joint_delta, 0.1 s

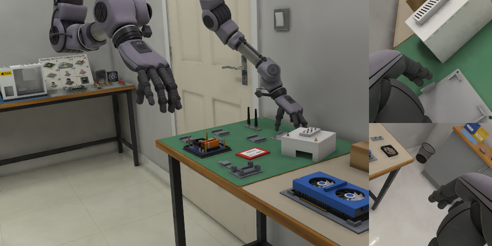R joints -14 8 119 5 -68 4, 400 -300 303, 0 0 -100, 100 0 0, 96, tips 15 -12 123, 26 105 124, 5 106 125, -16 106 122, -40 102 103. L joints -15 24 61 71 -19 -55, 260 450 25, -1 0 -100, -100 9 1, 96, tips 15 11 123, 26 -105 124, 5 -106 125, -11 -40 66, -27 -38 60. Torso joints 763. Base. Camera 1049 -814 475, -71 65 -26, 69 72 -7

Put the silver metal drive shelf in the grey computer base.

R500500500500500500500t500500500 L525498452567499422493t500492501i500505501m500505500r500500500l500500500 B500500500
